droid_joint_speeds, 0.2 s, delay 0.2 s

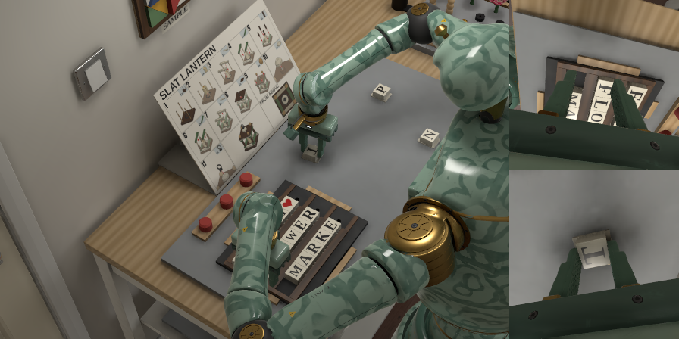R joints 87 25 -102 87 105 -87 -9, 505 -114 41, 1 -1 -100, 99 15 1, 33. L joints 80 70 -84 130 110 -103 1, 368 290 122, 0 -1 -100, 100 -1 0, 44. Torso joints 317. Base. Camera -166 949 1457, 41 -50 -76, -81 -58 -5

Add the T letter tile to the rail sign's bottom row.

[0.18, 0.06, 0.04, 0.19, 0.19, -0.17, 0.02, 1.00, 0.00, 0.00, 0.00, 0.00, 0.00, 0.00, 0.00, 0.60, 0.000, 0.000, 0.000, 0.00]
